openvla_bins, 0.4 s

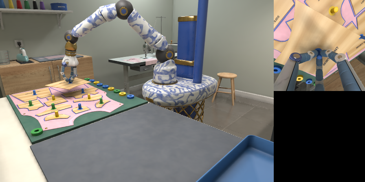R -404 -70 1128, -17 91 38, -84 -33 43, 9, tips 0 -13 146, 10 6 147, -12 6 146. Base. Camera 386, -3 -95 -32

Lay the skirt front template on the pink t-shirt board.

103 106 196 130 168 143 0 128 128 128 128 128 128 128 128 128 128 128 128
